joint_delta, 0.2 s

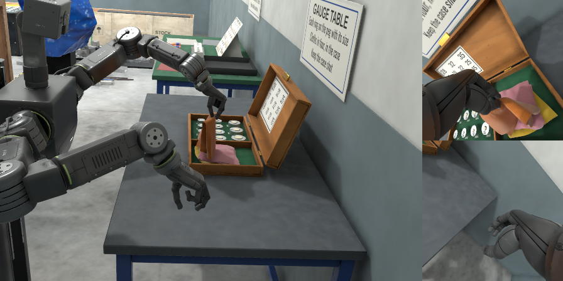R joints 113 80 -98 116 -100 69 -147, 492 -340 162, 1 0 -100, 100 10 1, 28, tips 13 19 104, 19 60 105, 5 59 106, -8 34 55, -18 33 50. L joints 129 44 -124 99 81 -67 72, 587 241 178, -2 0 -100, -95 -31 2, 0, tips 11 -28 105, 20 -40 105, 5 -40 106, -9 -36 47, -18 -35 43. Torso joints 653. Base. Camera 466 -1231 703, 7 92 -39, 100 -5 7

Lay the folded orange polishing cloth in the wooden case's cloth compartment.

R500501500501500500500499t500500500i500500500m500500500r500500500l500500500 L469464493430522528470500t506468485i496513493m498515491r500500500l500500500 B500500500
